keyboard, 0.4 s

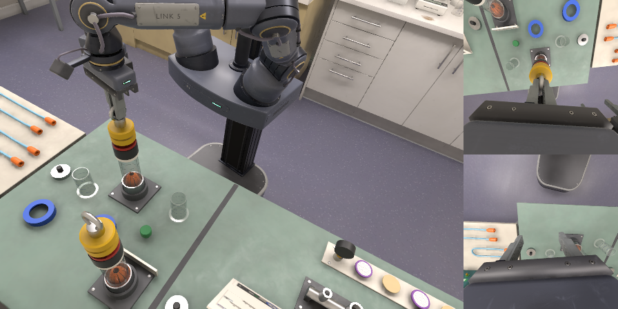R -284 520 708, 0 100 0, 93 0 -36, 74. L -198 443 494, 0 100 0, -76 0 65, 9. Camera 762, 9 74 66, 99 -12 0

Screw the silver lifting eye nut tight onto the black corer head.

L> e6 z47
